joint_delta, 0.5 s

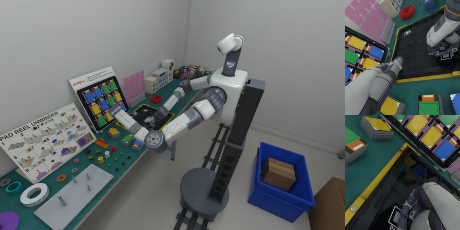R joints 65 -1 -104 78 27 -73 96, 528 118 5, 2 0 -100, 100 2 2, 0, tips 18 38 106, 19 56 108, 6 43 74, -10 40 66, -21 39 59. L joints 44 49 -37 80 86 -72 -47, 595 306 130, 0 0 -100, -50 86 0, 28, tips 55 -104 74, 26 -141 101, 4 -154 102, -18 -145 97, -40 -124 84. Torso joints 749. Base. Camera -67 985 854, 35 -76 -55, -89 -45 6

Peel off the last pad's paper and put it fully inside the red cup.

R485494495476490516500500t500500501i500500500m500500500r500500500l500500500 L502498499495500499497501t500500500i501497496m500500500r500500501l500500501
